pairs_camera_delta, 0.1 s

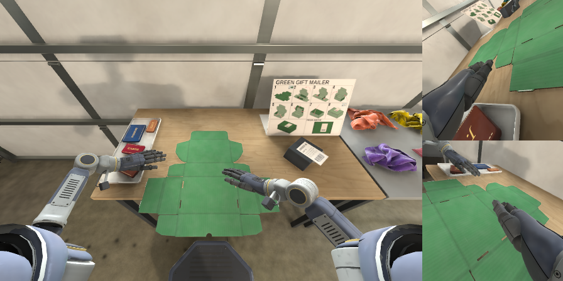R 102 214 579, -40 71 59, -52 -70 49, 29, tips 55 104 74, 27 144 97, 5 153 102, -18 145 98, -40 123 85. L -302 146 703, 24 54 81, -83 55 -12, 30, tips 55 -104 75, 27 -144 97, 5 -153 102, -18 -145 97, -40 -123 85. Base. Head 0 49. Camera 1402, 0 -66 -75

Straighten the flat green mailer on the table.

R: position x=-49 y=-2 z=-10 rotation rx=-1.5 ry=-3.2 rz=+8.5 thumb thumb_x=+1 thumb_y=+0 thumb_z=+1 index index_x=+1 index_y=-1 index_z=+0 middle middle_x=+0 middle_y=+0 middle_z=+0 ring ring_x=+0 ring_y=+0 ring_z=+0 | L: position x=+3 y=+0 z=+26 rotation rx=+1.0 ry=+1.2 rz=+0.1 grip=-1 index index_x=+0 index_y=+0 index_z=+0 middle middle_x=+0 middle_y=+0 middle_z=+1 ring ring_x=+0 ring_y=+0 ring_z=+0 little little_x=+0 little_y=-1 little_z=+0 | head pan=+0.1 tilt=+0.0
